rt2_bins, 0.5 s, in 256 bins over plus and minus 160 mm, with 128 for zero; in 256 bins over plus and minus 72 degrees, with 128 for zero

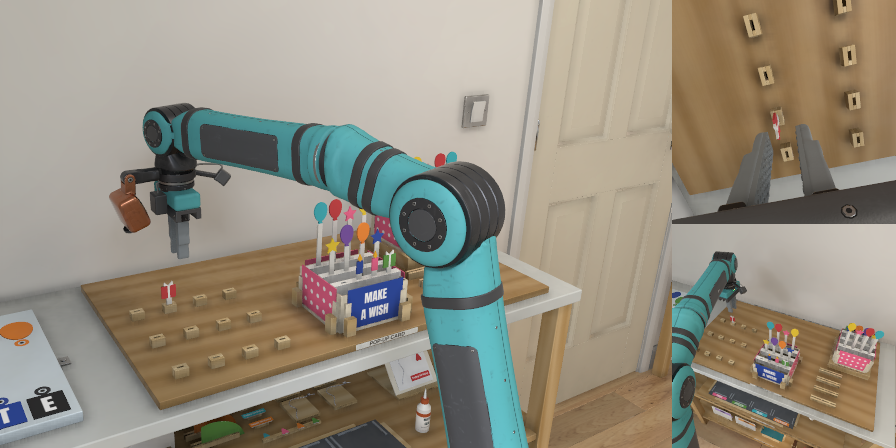R 764 -66 145, -1 -1 -100, -92 40 0, 22. Base. Camera -136 785 654, 51 -78 -35, -83 -56 4

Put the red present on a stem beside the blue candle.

0 132 131 93 128 128 128 204 128 128 128
